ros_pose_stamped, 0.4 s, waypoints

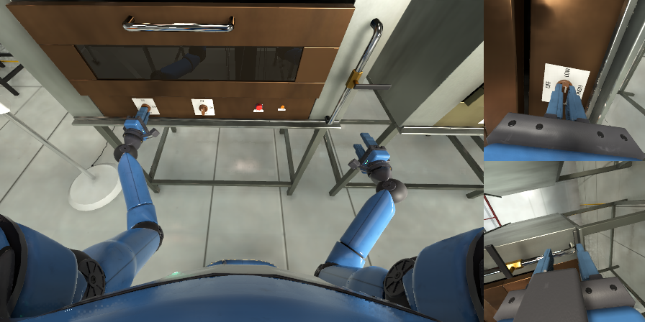R 575 -445 993, 99 0 -15, -15 1 -99, 47. L 720 428 995, 100 0 0, 0 0 -100, 12. Camera 102 1 1560, 55 1 -83, 2 -100 0
right_pose: {position: {x: 0.5751, y: -0.4454, z: 0.9932}, orientation: {x: -0.532, y: 0.541, z: -0.458, w: 0.463}}
right_gripper: {position: 0.0466}
left_pose: {position: {x: 0.7198, y: 0.4276, z: 0.9951}, orientation: {x: -0.501, y: 0.501, z: -0.499, w: 0.498}}
left_gripper: {position: 0.0119}

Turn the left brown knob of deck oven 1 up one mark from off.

right_pose: {position: {x: 0.5745, y: -0.4453, z: 0.9935}, orientation: {x: -0.532, y: 0.541, z: -0.459, w: 0.463}}
left_pose: {position: {x: 0.7190, y: 0.4278, z: 0.9956}, orientation: {x: -0.499, y: 0.504, z: -0.497, w: 0.500}}
left_gripper: {position: 0.0001}
